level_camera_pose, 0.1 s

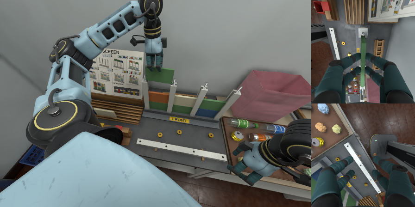R 285 425 66, 0 100 0, -65 0 -76, 42, tips 18 -29 131, 19 29 131, -19 29 131, -19 -29 131. L 2 296 433, 9 100 0, 18 -1 98, 5, tips 19 11 130, 19 -10 130, -19 -11 130, -19 10 130. Base. Head 41 52. Camera 663, 0 79 61, 100 0 0
R571606267500600500435500424042t500500500i500500500m500500500r500500500 L501574358509600500518499598005t500500500i500500500m500500500r500500500 B500500500 E500500

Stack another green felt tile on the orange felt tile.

R571606266r500499500 L500576358509600501517497598000t500493497i500510495m500509496r500492497
